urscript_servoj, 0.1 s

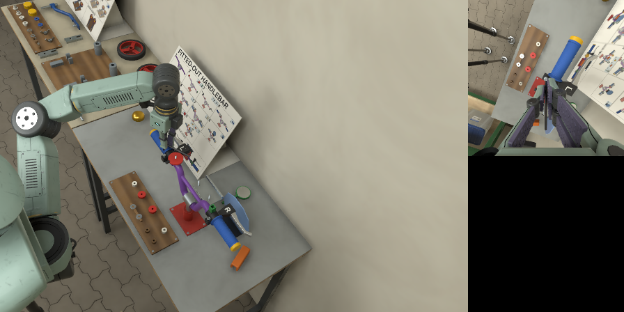R joints -75 117 67 93 60 109 -146, 645 158 282, 0 0 -100, 89 46 0, 4. Torso joints 599. Base. Camera 250 -551 1263, 44 45 -78, 82 -56 14
servoj([-1.3115, 2.0489, 1.1662, 1.6311, 1.0409, 1.8990, -2.5565])
rq_move(246)
set_torso([0.599])
set_base([0.000, 0.000, 0.0000])

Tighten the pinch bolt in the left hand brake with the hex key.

servoj([-1.3164, 2.0477, 1.1766, 1.6458, 1.0402, 1.8831, -2.5940])
rq_move(255)
